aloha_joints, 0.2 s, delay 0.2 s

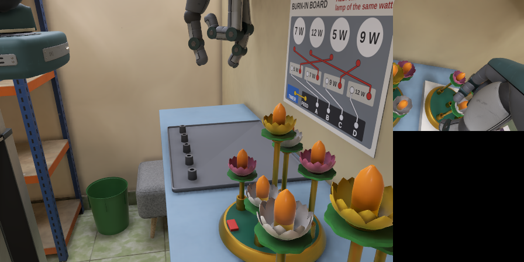R joints 43 18 119 6 0, 455 -343 1143, 0 0 -100, 74 -68 0, 19, tips 16 23 125, 15 70 125, 7 44 74. Torso joints 790. Base. Camera 371 -736 1193, 12 92 -36, 99 -15 -3
[0.744, 0.311, 2.077, 0.108, 0.000, 0.20, 0.016, 0.023, 0.125, 0.015, 0.070, 0.125, 0.007, 0.044, 0.074, 0.790, 0.000, 0.000, 0.000]

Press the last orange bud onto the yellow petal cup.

done
